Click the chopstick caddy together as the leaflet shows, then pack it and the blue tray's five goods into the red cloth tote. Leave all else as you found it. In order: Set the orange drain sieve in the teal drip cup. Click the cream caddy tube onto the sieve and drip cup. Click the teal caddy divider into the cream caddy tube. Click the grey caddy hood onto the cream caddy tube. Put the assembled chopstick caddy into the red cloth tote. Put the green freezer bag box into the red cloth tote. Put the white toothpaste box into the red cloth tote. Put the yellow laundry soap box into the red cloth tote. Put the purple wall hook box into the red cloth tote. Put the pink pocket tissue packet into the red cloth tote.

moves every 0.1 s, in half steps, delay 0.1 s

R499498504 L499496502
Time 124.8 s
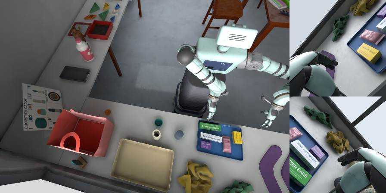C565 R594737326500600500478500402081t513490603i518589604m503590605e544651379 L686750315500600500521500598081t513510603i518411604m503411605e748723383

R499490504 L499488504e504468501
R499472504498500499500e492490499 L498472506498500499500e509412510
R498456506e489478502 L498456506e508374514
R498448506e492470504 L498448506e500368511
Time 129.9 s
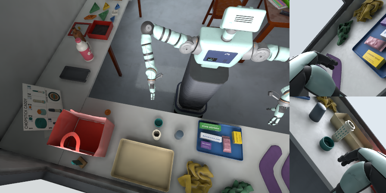C565 R498759375500600500492500400081t513490603i518589604m503590605e493662450 L686734315500600501521500598081t513510603i518411604m503410605e748683386

R472494455t500511501i500489501m500488500 L478460484500504500500
R453502436500498500500t500511501i500488501m500488500 L470438478498506499500
R440510427500496500500t500512500i500489500m500488500 L468422478498510499500
R432524430500494500500t500512500i500489500m500488500e473618486 L474410484500514500500
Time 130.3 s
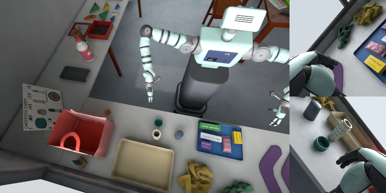C565 R492759366500600500493500400068t513499605i518579606m503580605e490670448 L682726311500600500524500597081t513510603i518411604m503411605e746686380

R433534439499494502500t500512500i500489500m500488500e484618475 L484406492500518500500
R445532459499496502500t500513500i500489500m500488500 L497406501499522502500
R462526475499496502500t500511500i500489500m500489500 L511412506499524502500
R481512489t501511499i500493499m500497499 L519438501498522499500
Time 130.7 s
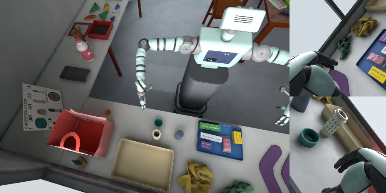C565 R478766353501600501497501400042t513512605i518566606m503566605e486694443 L678706309500600500537500593081t513510603i518411604m503411605e743683375

Rt500499500i500498500m500498500 L522466493498516499500
Rt500502500i500498500m500498500 L515484495500510500500
Rt501513497i500490498m500494499
Rt500501500i500499500m500498500
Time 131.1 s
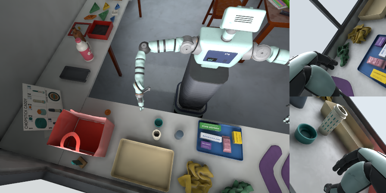C565 R475768351500600501498501400030t513518604i518560605m504561605e486697442 L681697308500600500549500587081t513510603i518411604m503411605e743681375

R499498502t501511497i500493498m500496499
Rt499494501i500505501m500501501
hold
hold
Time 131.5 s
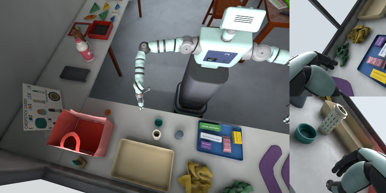C565 R475768351500600501498501400016t514527603i518554604m504557605e486697442 L681697308500600500549500587081t513510603i518411604m503411605e743681375

Rm500501500 L503496503
hold
hold
hold
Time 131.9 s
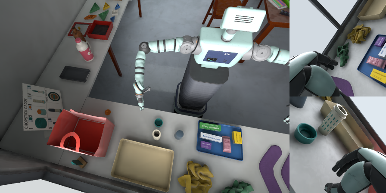C565 R475768351500600501498501400026t513520604i518559605m503559605e486698442 L681697308500600500549500587081t513510603i518411604m503411605e743681375

B501497500
B503489499
B505478498
R493504502499500497500 B508466497
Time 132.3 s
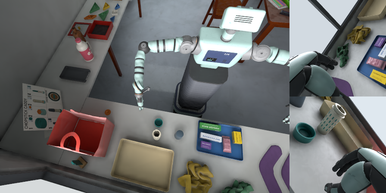C565 R473767351499600501498501400026t513520604i518559605m503559605e484698442 L679697308500600500549500587081t513510603i518411604m503411605e740681375

B510456497
B512449496
B513443496
B514440495
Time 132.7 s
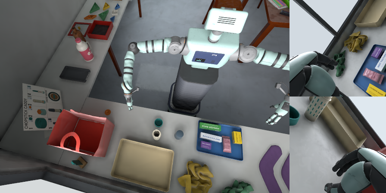C565 R450768353500600500497500400026t513520604i518559605m503559605e465698443 L655697307500600500550500586081t513510603i518411604m503410605e721681373

B514440495
B514441495
B513445496
B511452497
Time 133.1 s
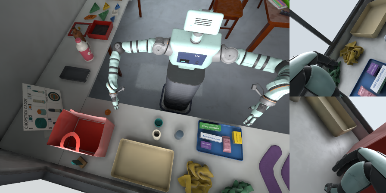C565 R421768355500600500495500400026t513520604i518559605m503559605e437698445 L625697306500600500552500586081t513510603i518411604m503410605e692681372

B509461497
B507471497
L514500503 B504482498
hold
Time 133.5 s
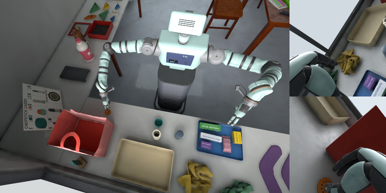C565 R403768357501600500495500400026t513520604i518559605m503559605e419697447 L607696306501600500552500585081t513510603i518411604m503410605e673680371

hold
hold
hold
R496500501
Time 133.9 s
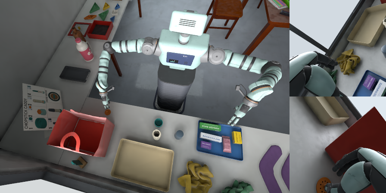C565 R404767357500600500494500400026t513520604i518559605m503559605e417697447 L609697306500600500552500585081t513510603i518411604m503411605e672680371

hold
hold
hold
hold
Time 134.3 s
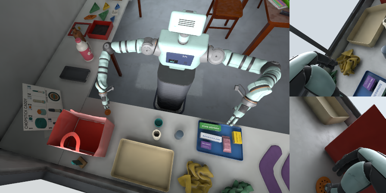C565 R403768357500600500494500400026t513520604i518559605m503559605e417698447 L607697306500600500552500585081t513510603i518411604m503410605e671681371

hold
R485508494
R464524487500498500500
R449534483500496500500
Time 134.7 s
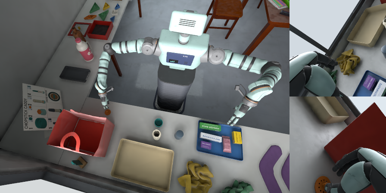C565 R401769356500600500495500400026t513520604i518559605m503559605e417699446 L608697306500600500552500585081t513510603i518411604m503411605e671681371

R440540484499496502500
R448536491
R465524498
R482508502499500502500
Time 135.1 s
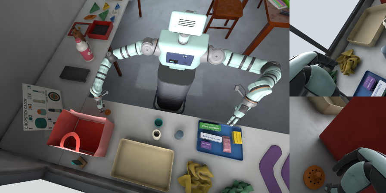C565 R389778353500600500497500400026t513520604i518559605m503559605e419712439 L607697306500600500552500585081t513510603i518411604m503410605e671681371

R495500502
hold
hold
R519508494500492500500
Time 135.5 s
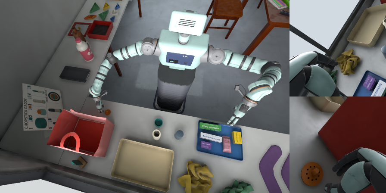C565 R388779353500600500497500400026t513520604i518559605m503559605e420714437 L608697306500600500552500585081t513510603i518411604m503410605e672680371

R535522485500486500500
R533530486500488500500
R524534492500492500500
R512534496
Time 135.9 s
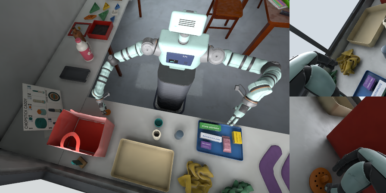C565 R393785350500600500505500400026t513520604i518559605m503559605e421718435 L608697306500600500552500585081t513510603i518411604m503411605e671681371

R504530499
R502518501
R501504503
hold
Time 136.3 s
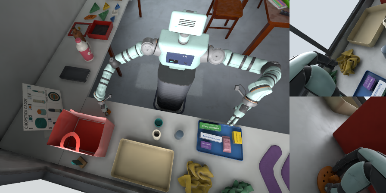C565 R394791350500600500506500400026t513520604i518559605m503559605e423722433 L608697306500600500552500585081t513510603i518411604m503410605e672680371

hold
Rt501505500i500497500m500497500
Rt500503501m500497501
Rt500503501
Rt500504500i501497500m500497500
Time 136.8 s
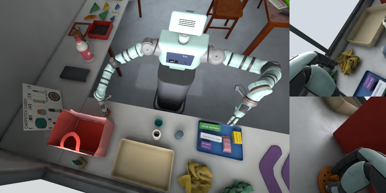C565 R394791350500600500506500400021t513523605i518556605m504556606e423722433 L608697306500600500552500585081t513510603i518411604m503411605e672680371

Rt501506499m500497500
Rt501507499i500497500m500497500
Ri500497500m500497500
Rm500496500
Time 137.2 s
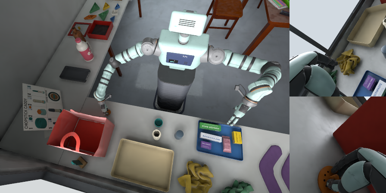C565 R394791350500600500506500400012t514529604i518554605m504553606e423722433 L608697306500600500552500585081t513510603i518411604m503410605e672680371

Ri500497500
Ri500497500m500496499
hold
Rt500502501i499497500m500496499
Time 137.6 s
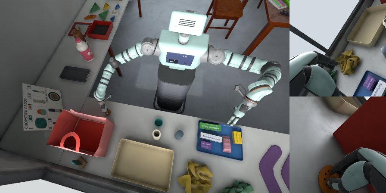C565 R394791350500600500506500400007t514530604i518550605m503550606e423722433 L608697306500600500552500585081t513510603i518411604m503410605e672680371

R501492503t499503500m500495498
R501470503t499504500
R502448501t498505499i500497499m500495498
R502436501t498506498i500497499
